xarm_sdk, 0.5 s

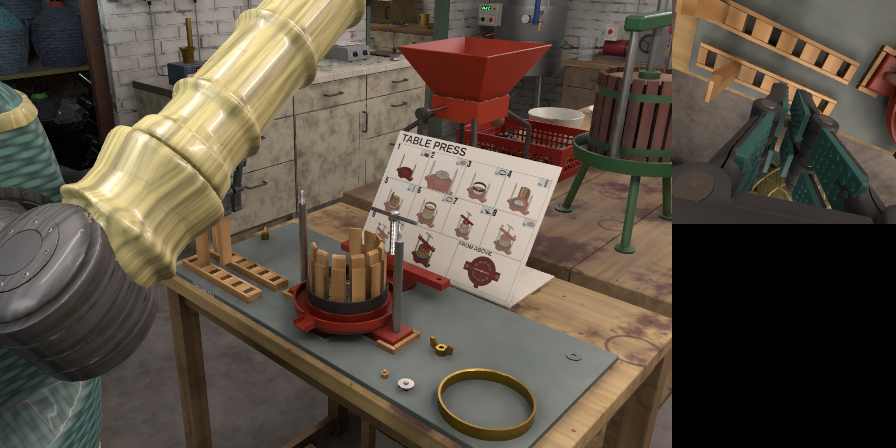R 673 149 190, 1 0 -100, -9 -100 0, 6. Base. Camera -211 -692 652, 77 50 -39, 55 -84 0
arm.set_servo_cartesian([672.6, 148.9, 190.0, -179.8, -0.4, -5.0])
arm.set_gripper_position(45)
base.move(0.0, 0.0, 0.0)

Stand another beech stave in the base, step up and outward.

arm.set_servo_cartesian([666.4, 38.4, 236.8, -179.9, 0.0, 4.3])
arm.set_gripper_position(1)
base.move(-0.1, 0.0, 0.0)
